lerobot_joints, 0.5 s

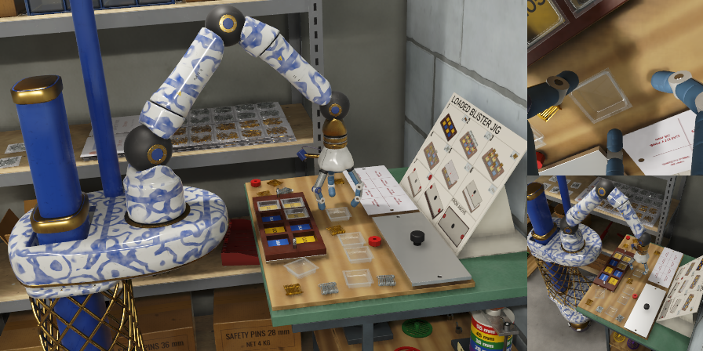R joints -26 36 -25 105 21 44 -40, 513 49 54, -1 0 -100, 87 50 -1, 78, tips 0 -47 147, 41 24 147, -41 23 147. Torso joints 542. Base. Camera 195 -1430 766, 8 92 -39, 99 -12 -6
{"j1.pos": -25.7, "j2.pos": 36.0, "j3.pos": -25.2, "j4.pos": 104.8, "j5.pos": 20.7, "j6.pos": 44.3, "j7.pos": -40.1, "grip.pos": 55, "thumb_x.pos": 0.0, "thumb_y.pos": -47.3, "thumb_z.pos": 147.0, "index_x.pos": 40.6, "index_y.pos": 23.5, "index_z.pos": 146.9, "middle_x.pos": -40.8, "middle_y.pos": 23.3, "middle_z.pos": 146.8, "t1.pos": 542.3, "forward.pos": 0.0, "left.pos": 0.0, "turn_left.pos": 0.0}

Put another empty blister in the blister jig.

{"j1.pos": -24.8, "j2.pos": 38.0, "j3.pos": -24.2, "j4.pos": 105.0, "j5.pos": 21.7, "j6.pos": 42.2, "j7.pos": -40.5, "grip.pos": 56, "thumb_x.pos": 0.0, "thumb_y.pos": -47.5, "thumb_z.pos": 147.0, "index_x.pos": 41.5, "index_y.pos": 24.2, "index_z.pos": 146.9, "middle_x.pos": -40.9, "middle_y.pos": 23.2, "middle_z.pos": 146.8, "t1.pos": 542.3, "forward.pos": 0.0, "left.pos": 0.0, "turn_left.pos": 0.0}
